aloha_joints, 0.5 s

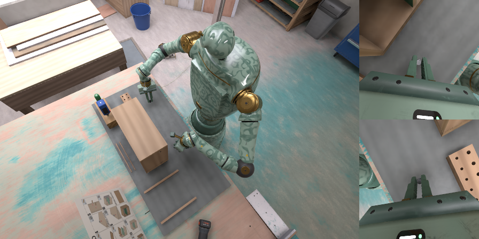R joints 15 47 -16 124 99 -107 -3, 384 -231 57, 11 41 -91, 97 -25 0, 12. L joints 53 49 -68 125 81 -82 27, 404 124 56, 18 -38 -91, -91 -42 -1, 13. Torso joints 311. Base. Camera 647 444 1183, -28 -35 -89, -83 56 4
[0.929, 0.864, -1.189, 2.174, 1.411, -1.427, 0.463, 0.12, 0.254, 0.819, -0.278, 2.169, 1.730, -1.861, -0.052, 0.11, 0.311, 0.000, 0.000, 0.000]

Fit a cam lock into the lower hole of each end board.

[0.954, 0.927, -1.132, 2.175, 1.557, -1.393, 0.630, 0.00, 0.371, 0.823, -0.301, 2.058, 1.879, -1.820, 0.380, 0.00, 0.311, 0.000, 0.000, 0.000]
